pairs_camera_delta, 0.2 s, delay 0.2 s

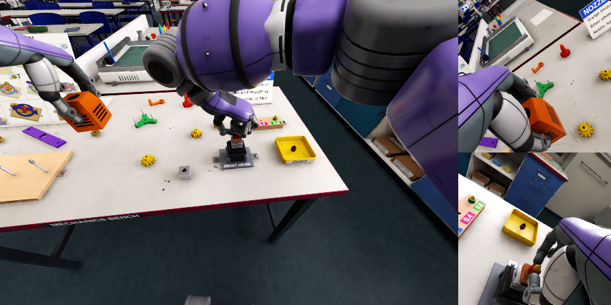R 22 -43 415, 9 66 74, 99 -2 -11, 6, tips 17 32 106, 19 61 108, 7 44 63, -10 42 56. L -281 -86 304, 0 66 75, 12 74 -66, 45, tips 16 -18 125, 24 -78 126, 6 -78 125, -10 -44 55. Camera 378, 0 -66 -75

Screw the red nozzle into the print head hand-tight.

R: position x=+1 y=-4 z=+0 rotation rx=-0.2 ry=-30.1 rz=-33.7 grip=+4 thumb thumb_x=+0 thumb_y=-2 thumb_z=+0 index index_x=+0 index_y=+3 index_z=+0 middle middle_x=+0 middle_y=-1 middle_z=+5 ring ring_x=+0 ring_y=-1 ring_z=+4 | L: position x=+0 y=+0 z=-1 grip=-15 thumb thumb_x=+2 thumb_y=-19 thumb_z=-4 index index_x=-1 index_y=+10 index_z=-1 middle middle_x=+0 middle_y=+8 middle_z=-2 ring ring_x=+0 ring_y=+0 ring_z=+0
